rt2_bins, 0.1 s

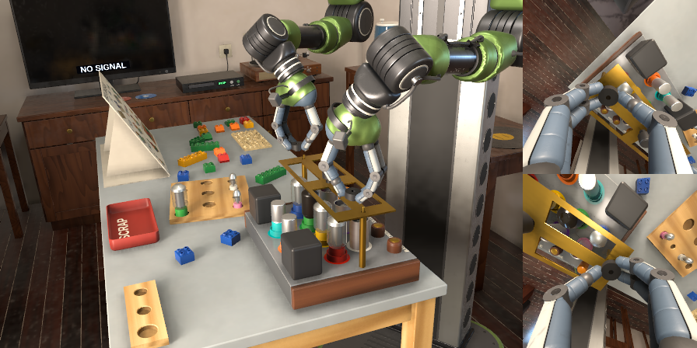R 325 -157 204, 0 0 -100, 7 -100 0, 17, tips 0 -18 145, 12 16 146, -12 17 146. L 487 64 204, 0 0 -100, 14 -99 0, 19, tips 0 18 145, 12 -18 147, -12 -17 146. Base. Camera 1205 448 570, -72 -58 -38, -61 79 -6

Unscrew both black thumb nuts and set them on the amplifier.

0 142 123 122 128 128 129 251 128 128 128 128 128 128 128 128 128 138 116 122 128 128 120 249 128 128 128 128 128 128 128 128 128 128 128 128
